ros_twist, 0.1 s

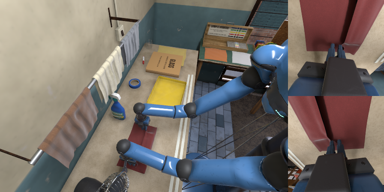R 598 -87 871, -14 0 -99, 99 -4 -14, 12. L 607 166 870, -14 0 -99, -99 3 14, 12. Base. Camera 449 448 1845, 18 -64 -75, -97 -26 -1

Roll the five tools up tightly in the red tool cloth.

right_twist: {linear: {x: 0.051, y: 0.007, z: 0.025}, angular: {x: -0.01, y: -0.11, z: 0.00}}
right_gripper: {position: 0.017}
left_twist: {linear: {x: 0.050, y: -0.010, z: 0.026}, angular: {x: -0.02, y: -0.11, z: 0.00}}
left_gripper: {position: 0.017}
cmd_vel: {linear: {x: 0.000, y: 0.000}, angular: {z: 0.00}}
